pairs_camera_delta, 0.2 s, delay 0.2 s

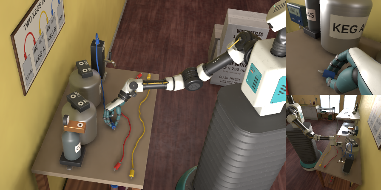R -157 149 1849, -2 98 17, -95 3 -31, 13, tips 15 31 124, 24 59 125, 6 60 125, -10 40 62, -21 39 56. Base. Camera 2163, 7 -73 -69

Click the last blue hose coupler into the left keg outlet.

position x=+1 y=-33 z=-21 rotation rx=+7.2 ry=-5.3 rz=+0.8 grip=-13 thumb thumb_x=+2 thumb_y=+17 thumb_z=-5 index index_x=-2 index_y=-9 index_z=-2 middle middle_x=+0 middle_y=-9 middle_z=-4 ring ring_x=+0 ring_y=+1 ring_z=-4 little little_x=+0 little_y=+1 little_z=-4 | base forward=+0 left=+0 turn_left=+0.0
